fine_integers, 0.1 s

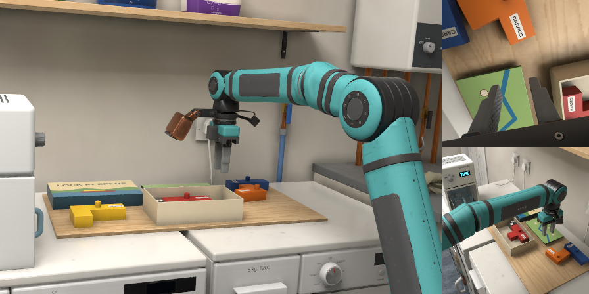R 849 -106 101, 0 1 -100, -96 28 0, 36. Base. Camera -343 864 428, 77 -62 -17, -62 -78 6
84918,-10605,10144,-18833,25079,155,3583,0,0,0

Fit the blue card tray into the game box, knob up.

87264,-17782,9592,-18848,25114,70,3583,1,-2,-3
